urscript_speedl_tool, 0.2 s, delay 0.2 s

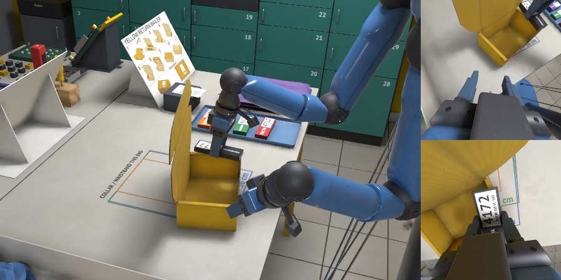R 40 755 1218, -16 99 3, 32 3 95, 47. L 94 705 880, -36 74 56, 84 0 55, 55. Base. Camera 877, 1 51 86, 100 -2 0

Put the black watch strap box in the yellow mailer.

speedl(in_tool([-0.036, -0.253, 0.007, 0.00, -0.03, -0.38]), a=5) # right
rq_move(135) # right
speedl(in_tool([0.000, 0.000, 0.000, 0.00, 0.00, 0.00]), a=5) # left
rq_move(106) # left
set_base([0.000, 0.000, 0.00])
